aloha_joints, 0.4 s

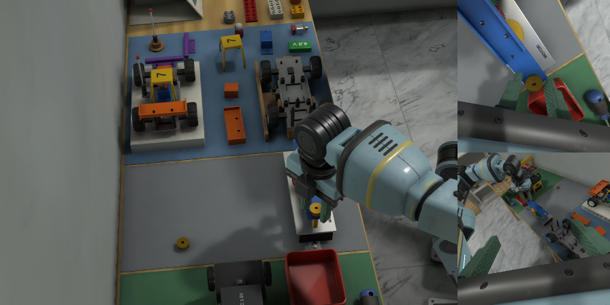R joints 108 30 -30 123 -82 80 16, 409 -38 1157, 15 87 -48, 97 -22 -10, 110. L joints -31 101 63 115 -86 88 -88, 433 428 873, 0 1 -100, -85 53 0, 35. Torso joints 330. Base. Camera 373 1171 1887, 18 -63 -75, -97 -23 -5
[-0.535, 1.758, 1.102, 2.002, -1.503, 1.534, -1.528, 0.32, 1.879, 0.528, -0.521, 2.141, -1.428, 1.401, 0.283, 1.00, 0.330, 0.000, 0.000, 0.000]

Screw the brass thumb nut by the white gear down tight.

[-0.478, 1.763, 1.037, 2.001, -1.494, 1.519, -0.561, 0.32, 1.879, 0.528, -0.521, 2.141, -1.428, 1.401, 0.284, 1.00, 0.330, 0.000, 0.000, 0.000]
